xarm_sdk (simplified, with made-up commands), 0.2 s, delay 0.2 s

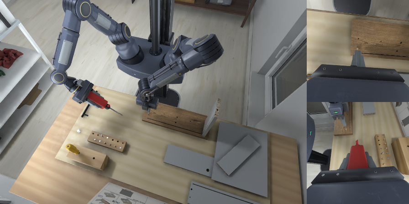R 494 -147 184, -1 68 -73, 100 2 1, 42. L 415 93 87, 0 1 -100, 0 100 1, 0. Base. Camera 856 280 988, -48 -17 -86, -30 95 -2
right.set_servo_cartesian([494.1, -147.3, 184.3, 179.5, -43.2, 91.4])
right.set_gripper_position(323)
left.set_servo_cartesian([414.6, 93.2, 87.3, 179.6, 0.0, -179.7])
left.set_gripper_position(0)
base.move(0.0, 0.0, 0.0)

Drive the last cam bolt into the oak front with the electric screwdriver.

right.set_servo_cartesian([539.9, -131.5, 210.4, 179.4, -25.8, 91.5])
right.set_gripper_position(247)
left.set_servo_cartesian([414.5, 93.3, 87.2, 179.6, 0.0, -179.8])
left.set_gripper_position(2)
base.move(0.0, 0.1, 0.0)
